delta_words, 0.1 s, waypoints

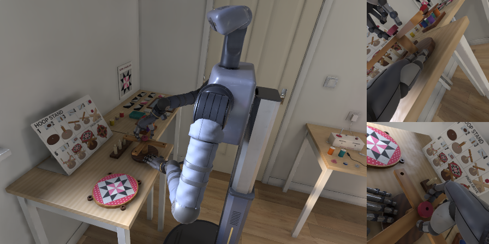R -163 675 1030, 0 100 1, -96 0 -27, 52, tips 16 13 124, 24 80 125, 7 80 125, -10 41 63, -21 39 58. L -76 824 918, -18 95 25, 54 31 -78, 31, tips 56 -104 74, 27 -145 95, 4 -153 102, -18 -145 97, -40 -124 84. Base. Camera 1650, 4 48 88, 100 -8 0

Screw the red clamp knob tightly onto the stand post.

R left 1 near 1 tipnear 1 ccw 34t500500500i500501499m500499500r500500503l500500501 L left 1 down 5 near 3 tipnear 2 ccw 1 tipright 1 close 16t500500500i500500500m498512512r500500500l500499499 B500500500
